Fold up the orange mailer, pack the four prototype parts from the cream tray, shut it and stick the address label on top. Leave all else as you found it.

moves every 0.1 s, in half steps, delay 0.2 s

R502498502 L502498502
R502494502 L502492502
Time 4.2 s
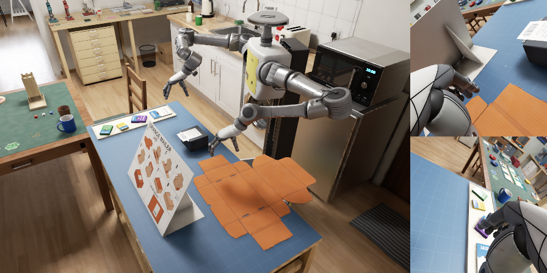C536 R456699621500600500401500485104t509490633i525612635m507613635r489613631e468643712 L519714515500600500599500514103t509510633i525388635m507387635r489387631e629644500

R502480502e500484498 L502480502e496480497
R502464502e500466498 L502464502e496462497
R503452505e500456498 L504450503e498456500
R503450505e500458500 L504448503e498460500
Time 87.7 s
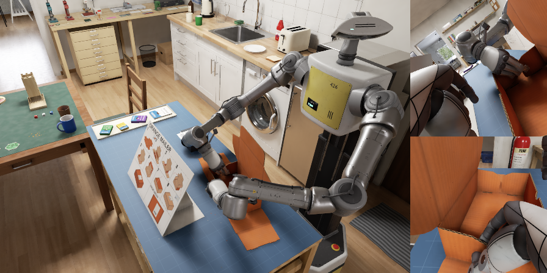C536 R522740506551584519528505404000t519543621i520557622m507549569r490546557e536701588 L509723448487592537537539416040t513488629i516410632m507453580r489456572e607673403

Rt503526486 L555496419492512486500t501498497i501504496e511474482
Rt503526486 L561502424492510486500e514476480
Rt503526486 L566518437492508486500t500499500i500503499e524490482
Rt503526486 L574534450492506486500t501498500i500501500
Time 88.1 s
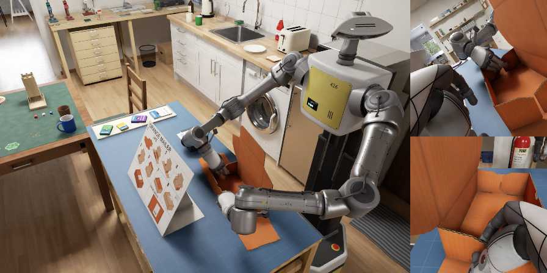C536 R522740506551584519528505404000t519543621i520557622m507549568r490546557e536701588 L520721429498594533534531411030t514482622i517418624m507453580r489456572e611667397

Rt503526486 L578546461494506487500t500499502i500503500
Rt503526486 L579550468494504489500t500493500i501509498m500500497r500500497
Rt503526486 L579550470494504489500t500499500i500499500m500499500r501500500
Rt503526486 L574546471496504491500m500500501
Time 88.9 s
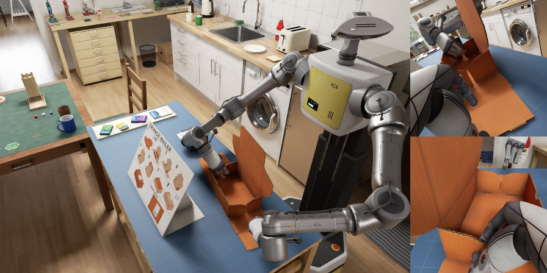C536 R522740506551584519528505404000t519543621i520557622m507549568r490546557e536701588 L550737413513596525533520408026t515479622i517420623m507453580r489456571e629669390

Rt503526486
Rt503526486
Rt503526486 L498498500
Rt503526486
Rt503526486
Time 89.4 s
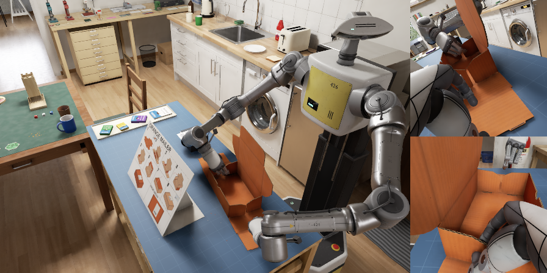C536 R522740506551584519528505404000t519543621i520557622m507549568r490546557e536701588 L550737413514596525533519408026t515479622i517420624m507453581r489456571e629669390

Rt503526486
Rt503526486
Rt503526486
Rt503526486 L500506502e493498503
Rt503526486 L501518504e493504505
Rt503526486 L501524506500498500500e495512507
Rt503526486 L503528507e496516509
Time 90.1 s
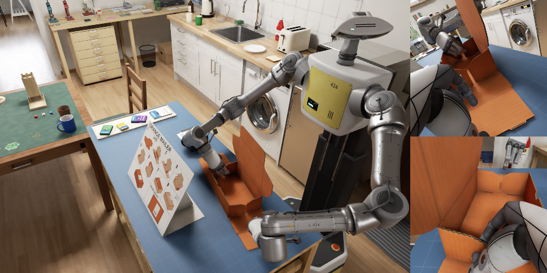C536 R522740506551584519528505404000t519543621i520557622m507549568r490546557e536701588 L549738413514596525533519408026t515479622i517420624m507453581r489456571e628669390

Rt503526486 L501526506
Rt503526486 L499520506
Rt503526486 L499512506
Rt503526486 L496506511
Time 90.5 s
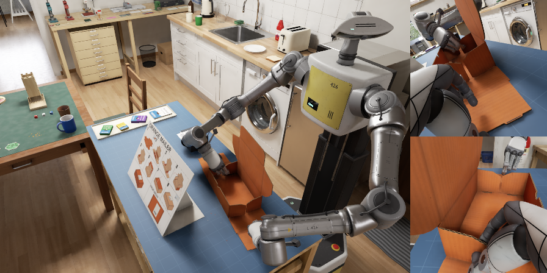C536 R522740506551584519528505404000t519543621i520557622m507549568r490546557e536701588 L550744414513596525534520408026t515479622i517420624m507453581r489456571e628671391

Rt503526486 L495504515
Rt503526486 L495502515
Rt503526486 L498500514t500499501
Rt503526486 L498494510
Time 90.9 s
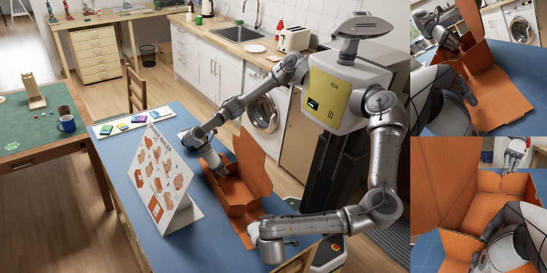C536 R522740506551584519528505404000t519543621i520557622m507549568r490546557e536701588 L549745415513596525534519408027t515479622i517420624m507453581r489456571e627672392

Rt503526486 L499488506502500502500
Rt503526486 L499480506t501495500
Rt503526486 L499466506507498505500
Rt503526486 L499450508512498510500t501494499
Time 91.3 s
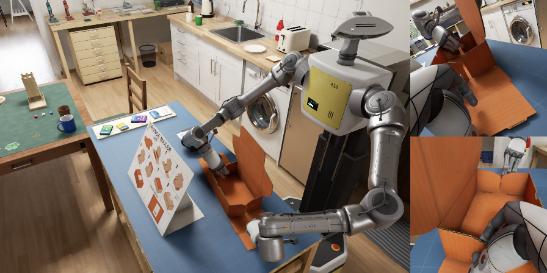C536 R522740506551584519528505404000t519543621i520557622m507549568r490546557e536701588 L549744416513596525534519408029t514482623i517420624m507453581r489456571e628672391

Rt503526486 L495436515518498513500t501493499e518486489
Rt503526486 L494424523521498516500e519484487
Rt503526486 L494436523518498513500t501493499e514494492
Rt503526486 L496470513509500506500
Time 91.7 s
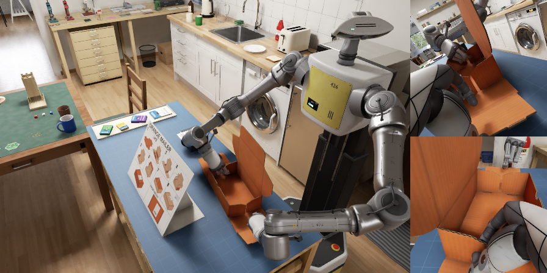C536 R522740506551584519528505404000t519543621i520557622m507549568r490546557e536701588 L548734418506594532534529410028t514481623i517420624m507453581r489456571e632669389

R505516505t503526486 Lt501495499
Rt503526486 L499498506t501495499
Rt503526486 Lt501496499
Rt503526486
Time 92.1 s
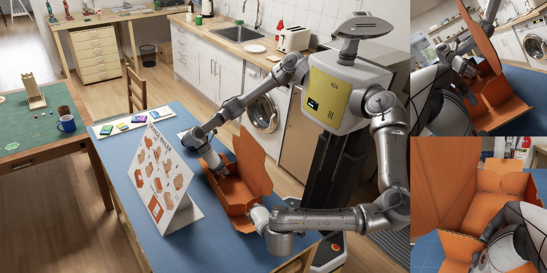C536 R522740505551584519528505404000t519543621i520557622m507549568r490546557e535701588 L547726420500592539532537413025t515478622i517420624m507453581r489456571e635668388

Rt503526486 L495480517504500503500
R505514505t503526486 L487448540506498509500t500497500
Rt503526486 L479430561506496511500t500498500
R505514507t503526486 L474434575502496511500e499482494
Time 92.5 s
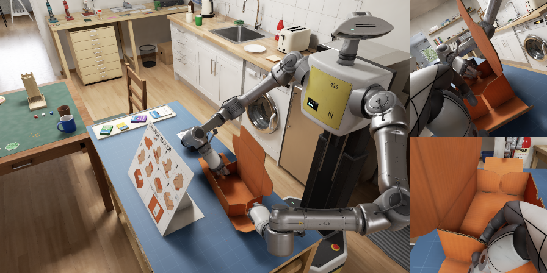C536 R522740505551584519528505404000t519543621i520557622m507549568r490546557e535701588 L547724422500591541532539413024t515477622i517420624m507453581r489456571e635668387

Rt503526486r499501503 L468452586498496512500t500499500
Rt503526486 L460474596496494513500
Rt503526486 L459488600498494510500
Rt503526486 L465496593499496506500t500501500e458508517
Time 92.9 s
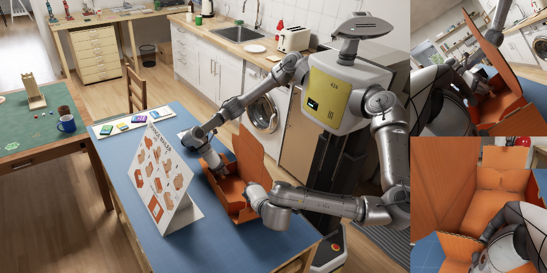C536 R522739506552583519528505404000t519543621i520557622m507549568r490546557e535701588 L541711437491591541531542415024t515477622i517420624m507453581r489456571e635665386

Rt503526486 L469506582t500502500e456508518
Rt503526486 L473518572e457518523
Rt503526487 L482522554e468520521
Rt503526486 L492512523t500501500
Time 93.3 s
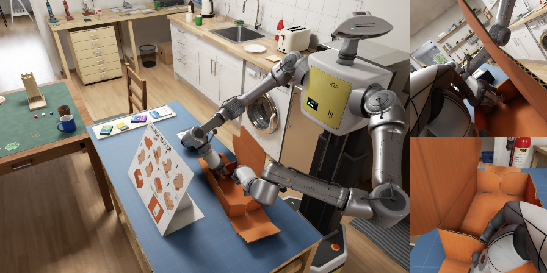C536 R522740506552583519528505404000t519543621i520557622m507549568r490546557e536701588 L532710457485591539532542415024t515477622i517420624m507453581r489456571e627666389

Rt503526486
Rt503526486
Rt503526486
Rt503526486
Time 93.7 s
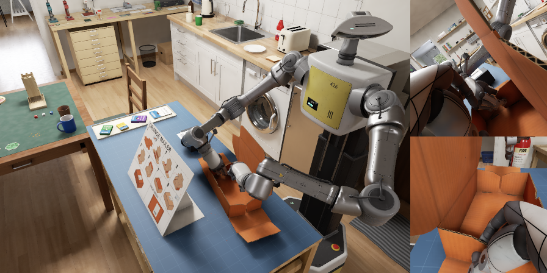C536 R522740506552583519528505404000t519543621i520557622m507549568r490546557e536701588 L530713464485591539532542415026t515479622i517420624m507453581r489456571e624668392

Rt503526486 L503500494
Rt503526486 L515496462
Rt503526486 L527494428
Rt503526486 L534494413
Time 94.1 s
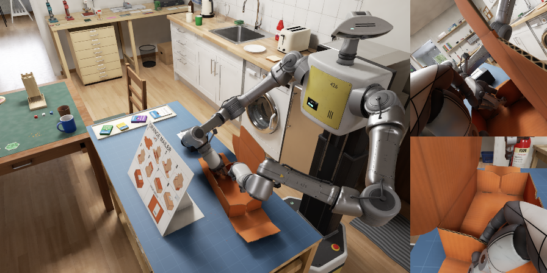C536 R522740506552583519528505404000t519543621i520557622m507549568r490546557e536701588 L531713462485591539531542415026t515479622i517420624m507453581r489456571e624669392

Rt503526486 L536496411e540490483
Rt503526486 L534502411e535488484
Rt503526486 L532510412e530494489
Rt503526486 L532520414e525500494
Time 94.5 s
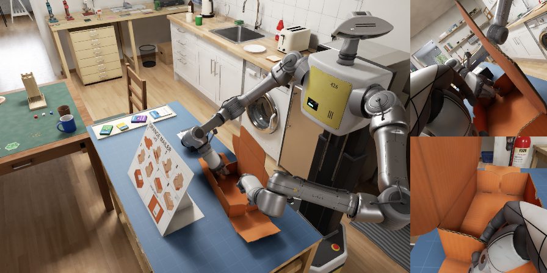C536 R522740506552583519528505404000t519543621i520557622m507549568r490546557e536701588 L538712443484591539532542415026t515479622i517420624m507453581r489456571e634667387

Rt503526486 L531528416e519504497
Rt503526486 L533536419e512510500
Rt503526486 L530542424e506514503
Rt503526486 L523554441e497520508
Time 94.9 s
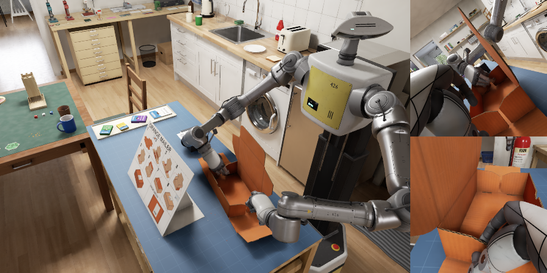C536 R522740506552583519528505404000t519543621i520557622m507549568r490546557e536701588 L545717424484590540531543415026t515479622i517420624m507453581r489456571e641666385

Rt503526486 L515568460e485530514
Rt503526486 L507576485e478536518
Rt503526486 L499570508
Rt503526486 L485542540
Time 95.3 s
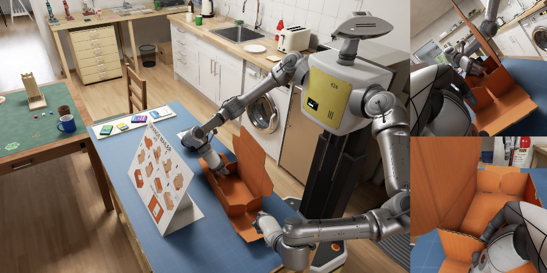C536 R522740506552583519528505404000t519543621i520557622m507549568r490546557e536701588 L549730412485590540531543415026t515479622i517420624m507453581r489456571e643671387

Rt503526486 L476506563
Rt503526486 L482466556
Rt503526486 L487434538e499472486
Rt503526486 L488422534e497464483
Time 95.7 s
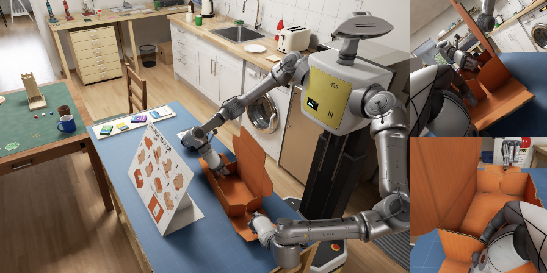C536 R522740506552583519528505404000t519543621i520557622m507549568r490546557e536701588 L546737421485591540531542415026t515479622i517420624m507453581r489456571e640676390

Rt503526486 L484424544e492468488
Rt503526486 L479428559e483474493
Rt503526486 L475434573e474478497
Rt503526486 L469446582t500499500
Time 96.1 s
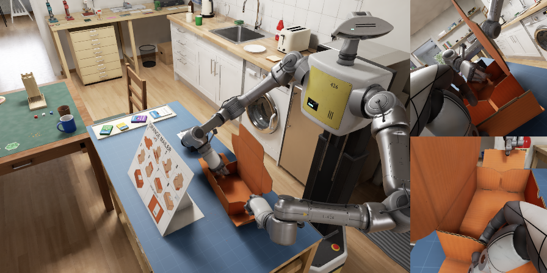C536 R522740506552583519528505404000t519543621i520557622m507549568r490546557e535701588 L543721430485591539532542415027t515480622i517420624m507453581r489456571e640669387

Rt503526487 L468458590t500498500
Rt503526487 L469476592
Rt503526487 L470494588e454508518
Rt503526487 L471512580t500498500e453514522
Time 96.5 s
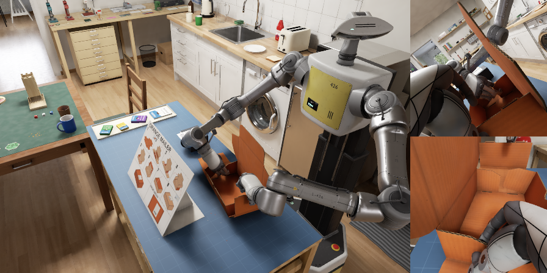C536 R522740505553582520528504404000t519543621i520557622m507549568r489547560e535701587 L536710448485591539532542415027t515480622i517420624m507453581r489456571e634666387

Rt503526487 L476522567t500498500e459518523
Rt503526487 L487516538
Rt503526487 L498504514
Rt503526487
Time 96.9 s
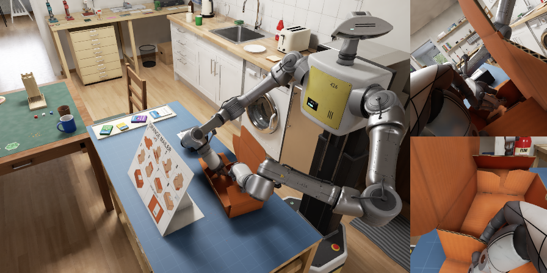C536 R522740505554582520529505404000t519543621i520557622m507549568r489547560e535701587 L530713463486591539532542415025t515478622i517420624m507453581r489456571e624668391

Rt503526487
Rt503526487 Lt500501500
Rt503526487 Lt499503503i500496504m500500504
Rt503526487 Lt497511510i502486511m499495524
Rt503526487 Lt495523512i504476511m499470546
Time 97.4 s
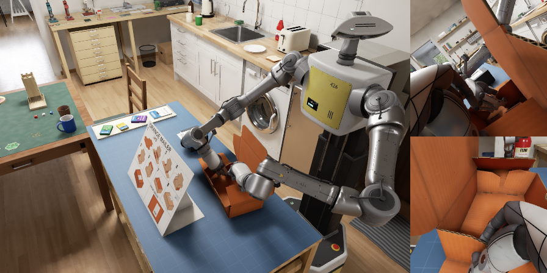C536 R522740506554582520529505404000t519543621i520557622m507549568r489547560e535701587 L530713464485591539532542415025t515478622i517420624m507453581r489456571e624668392

Rt503526487 Lt495526508i505475506m500443547
Rt503526487 Lt496521501i506487501m501443527
Rt503526487 Li506494499m502467506
Rt503526487 Lt499506498i504498500m501485500
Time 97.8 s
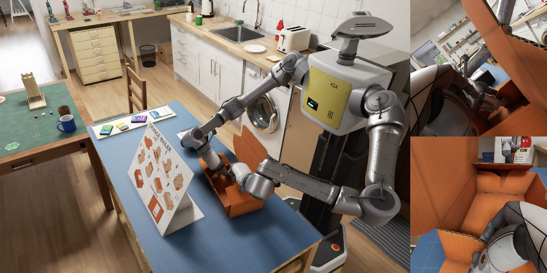C536 R522740506554582520529505404000t519543621i520557622m507549568r489547560e535701587 L530713464485591539532542415072t510498635i520394636m505425628r489456571e624668391

Rt503526487 Lt499504499
Rt503526487 Li500499500
Rt503526487 L502500498t500498500i500502500m500502500
Rt503526487 L514490468502500500500t501492501i500506500m500506500
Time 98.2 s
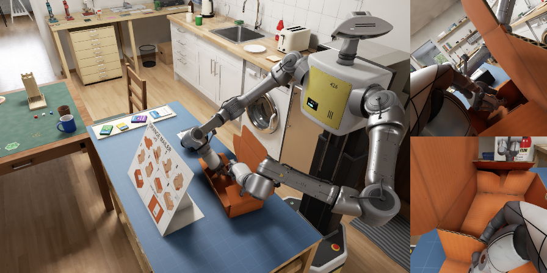C536 R522740506554582520529505404000t519543621i520557622m507549568r489547560e535701587 L530713464485591539532542415103t509511633i526388635m507388635r489456571e624668392

Rt503526487 L529478430t502489501i500508500m500509500
Rt503526487 L537472409504500501500t502488501i500509500m500510500
Rt503526487 L539472406t500500501i500510500m500511500e547482478
Rt503526487 L539474406504502501500t499504500i500510500m500511500e544476480
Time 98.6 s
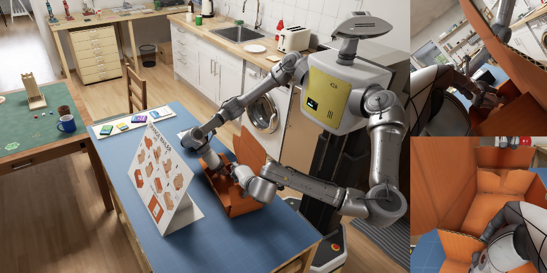C536 R522740506554582520529505404000t519543621i520557622m507549568r489547560e535701587 L533711456485591540532543415094t510504633i526394635m507393635r489456571e629667389

Rt503526487 L537474405504502501500i500511500m500511500
Rt503526487 L537492405504500501500t500502499i500511500m500511500
Rt503526487 L537516405506500501500i500511500m500511500
Rt503526487 L536530405506500499500t500497500i500501500m500501500
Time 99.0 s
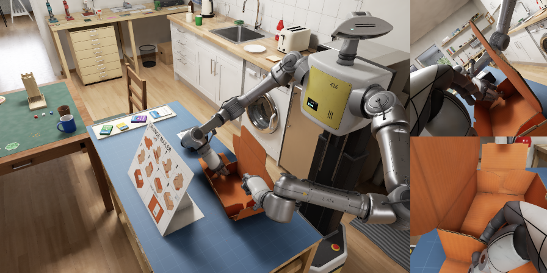C536 R522740506554582520528505404000t519543621i520557622m507549568r489547560e535701587 L541705435483589542531545416081t510504634i526407635m507407635r489456571e640663384

Rt503526487 L535536409506500501500t501482502i499505500m500505499r500500498e508510501
Rt503526487 L526558438t500497500i500502500m500502500r500500501
Rt503526487 L511580474t500498499i500505500m500505500r500500501
Rt503526487 L494566519t500500499
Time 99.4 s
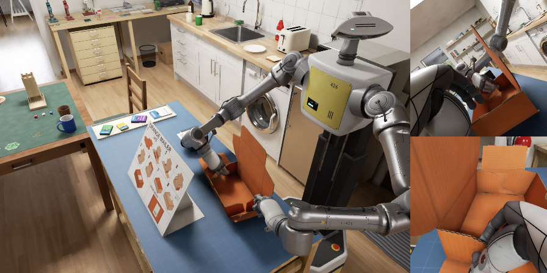C536 R522740506554582520528505404000t519543621i520557622m507549568r489547560e535701587 L549710414482587547530550419068t510500634i525415635m507415635r489456571e646665384

Rt503526487 L480532555t501493500
Rt503526487 L475496573502500500500t502491500e481510507
Rt503526487 L474474577504500501500t502490500e483500503
Rt503526487 L474470577506500503500t502489500e483504505
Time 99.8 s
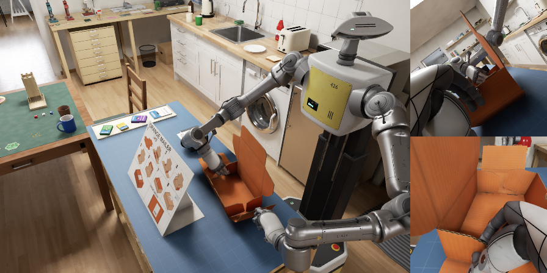C536 R522740506554582520529505404000t519543621i520557622m507549568r489547560e535701587 L548723416482586547530550419059t511495634i525420635m507420635r489456571e644672387

Rt503526487 L472476578508500503500t500494500i500502500m500502500
Rt503526487 L472490578509500504500t501480497i499510498m500509497r500500498
Rt503526487 L472504578509500504500t503467491i498517496m499516495r500500497
Rt503526487 L477518569t500500501i500497500m500496501r500500501e472524519
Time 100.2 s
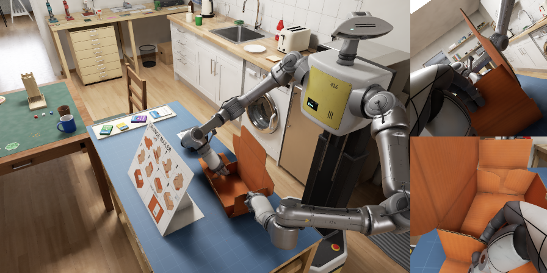C536 R522740506554582520529505404000t519543621i520557622m507549568r489547560e535701587 L542718433481584551529554421046t513483634i525420635m507421635r489456571e640673388

Rt503526487 L484528554498500500500t498512503i501488502m500490503r500500502
Rt503526487 L491532539485500495500i502483503
Rt503526487 L495536528471500491500t499504500i502491502m500497501
Rt503526487 L497534518466500488500i501499501m501498502
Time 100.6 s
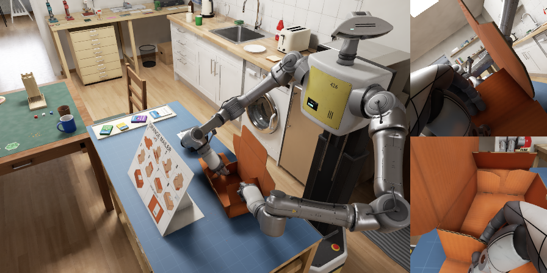C536 R523740506554582520529505404000t519543621i520557622m507549568r489547560e535701587 L537722447481582554529557423031t515472633i525425634m507425634r489456571e635678392

Rt503526487 L498530510468500488500t500499500i500504500
Rt503526487 L499524504477500492500i499505500
Rt503526487
Rt503526487 L502504498i500502500m500502501
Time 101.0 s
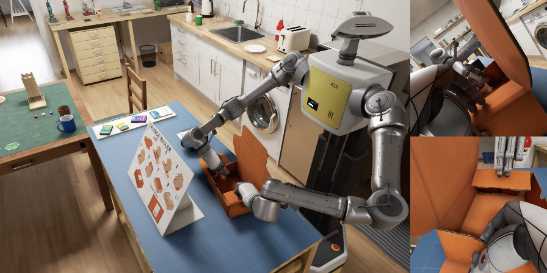C536 R523740506554582520529505404000t519543621i520557622m507549568r489547560e535701586 L536728450487593535532537413041t514477634i526419636m507421635r489456572e630672391

Rt503526487 Li500502499m500503500
Rt503526487 Lm500502500
Rt503526487 L500508500487500496500t500499500i500502500m499503499
Rt503526487 L500514502472500489500t500493499i499505500m499506498r500500498
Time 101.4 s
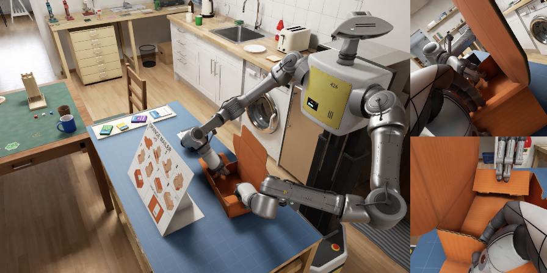C536 R523740506554582520529505404000t519543621i520557622m507549568r489547560e535701587 L536730451489594531532533411040t514477634i526421636m507420636r489456572e629671391

Rt503526487 L499514504464500487500t500493499r500500497e458454498
Rt503526487 L497510506464500487500t500494499m500504499
Rt503526487 L497506504471498491500t500498500r500500498
Rt503526487 L500502502483498495500t499499500
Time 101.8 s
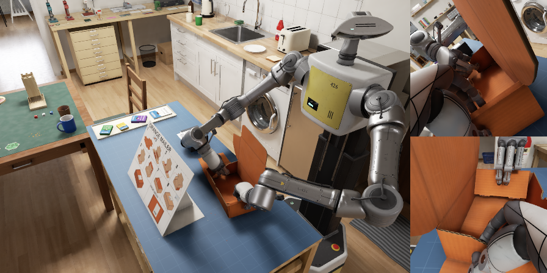C536 R523740506554582520529505404000t519543621i520557622m507549568r489547560e535701587 L536732450495599515534516407031t515472633i525424635m506424635r489456570e624665390

Rt503526487 L500502498492500497500t499499500
Rt503526487 L503504494
Rt503526487 L503502494
Rt503526487 L503500494t499499499
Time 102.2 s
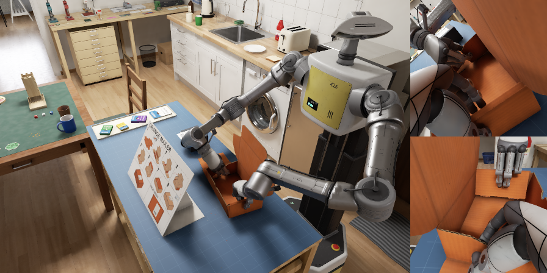C536 R523740506554582520529505404000t519543621i520557622m507549568r489547560e535701587 L536733450500600501535501406030t515471634i525425635m507425635r489456568e619661391

Rt503526487 L503500494504500503500t499499499i500502499
Rt503526487 L503500492508500503500t499500499
Rt503526487 Lt499500500
Rt503526487 Lt499500500
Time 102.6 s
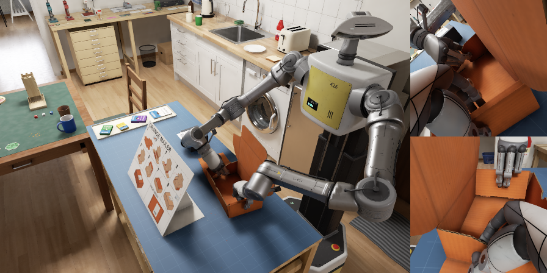C536 R522740506554582520529505404000t519543621i520557622m507549568r489547560e535701587 L536733450499600501535502406029t515470633i525424636m507424635r489456568e620661391

Rt503526487 Lt499500500
R500500500500500500500t503526487 L502498500t499500500
Rt503526487 Lt499500500
R502500500t503526486i505476483 Lt499498500i500504500m500503500
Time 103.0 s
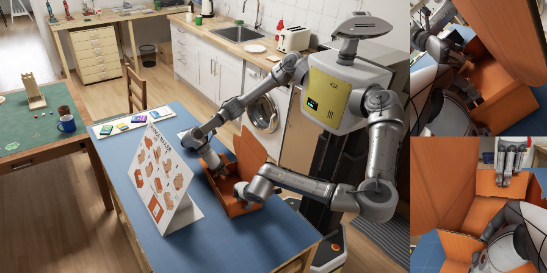C536 R523740506554582520529505404000t519543621i520557622m507549568r489547560e535701587 L536733449498600504535504406030t515470633i525423635m507423635r489456568e621662390

R504500503t503526486 L502500500t499498500m500503500
Rt503526486 Lt500498500
Rt503526486 Lt500497500i500504499m500504499
R506504503t503526486 L500500498504500501500
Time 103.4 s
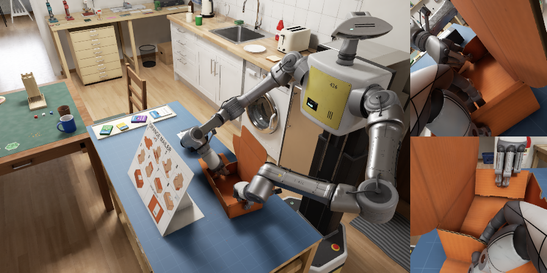C536 R522739505554582520528504404000t519543622i520557622m507549568r489547560e535701587 L536733449498600504535504406027t515469633i526425635m507425635r489456568e621662390

R507510505t503526486 L501500496511500504500t500496499i500504499m500504499
R507514507t503526486 L501500492517500507500t500495499i499504500m500504499
R507514507502498500500t503526486 L503500492519500507500t500494499i499505500m500504499r500500499
Rt503526487 L503498494517500507500t500494499i499506499m500505499
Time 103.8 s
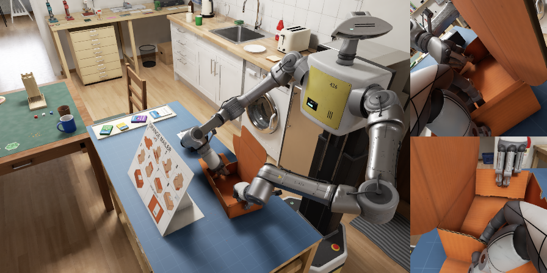C536 R522739505554582519528504404000t519543621i520557622m507549568r489547560e535701587 L536733449497600508534508406025t516468633i526427635m507427635r489456568e622663390

Rt503526487 L501498494513500504500t500493498i499507498m500506498
Rt503526487 L501498496509500504500t500492498i499508498m499507498r500499499
Rt503526487 L500498498506500503500t500491498m499507498
Rt503526487 Lt500491497i500507498
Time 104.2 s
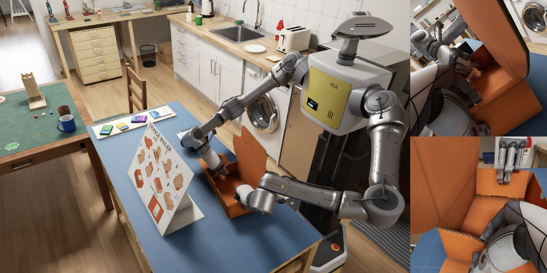C536 R522740506553582520529504404000t519543621i520557622m507549568r489547560e535701587 L536733448493598520534522408019t516465633i525429635m507429635r489456567e627667390

Rt503526487 Lt500489497i500507498m500507498r500500499
Rt503526487 Lt500489497i499508498m500507498
Rt503526487 Lt499488496i499508498m500507497
Rt503526487 Lt500491497i499506498m500505498
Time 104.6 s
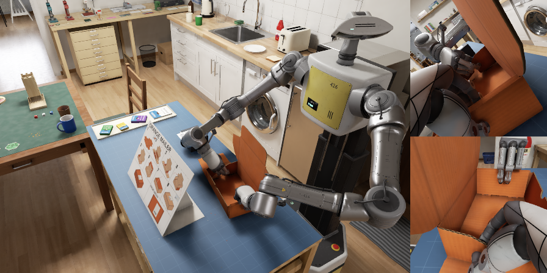C536 R522740506553582520529504404000t519543621i520557622m507549568r489547560e535701587 L536733448491597523533524409014t517462632i526431635m507432634r489455566e627668390

Rt503526487 L499500506496500499500t500498499i500501499m500501499
Rt503526487 L498500510491500496500t500501500i500499500m500499500
Rt503526487 L498502514483500493500i500498500m500498500
Rt503526487 L495506515477500492500t500499500
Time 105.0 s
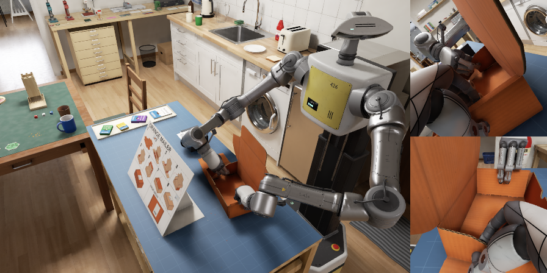C536 R522740506553582520529505404000t519543621i520557622m507549568r489547560e535701587 L536733448492597522533523409014t517463632i525432634m507432634r489455566e627668390

Rt503526487 L495504515474500489500t500499499i500498500m500499500e458468507
Rt503526487 L498498514474500489500t500494499i500501500m500502500r500501505
Rt503526487 Lt502477493i499509498m499509497r500501503
Rt503526487 L501498506t505463485i498517495m499516494r500500499
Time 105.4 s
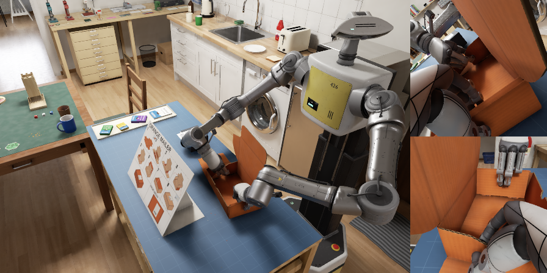C536 R522740506553582520529505404000t519543621i520557622m507549568r489547560e535701587 L536734449498600506535506406022t516468633i526430635m507430634r489455566e621662391

Rt503526487 L502500502t505459481i498516494m499516493
Rt503526487 L502500502t504466483i498515494m499514493r500500497
Rt503526487i505477484 L502498502502500500500t503469485m499514494r500499497
Rt503526487 L502496502t503470485i497514495
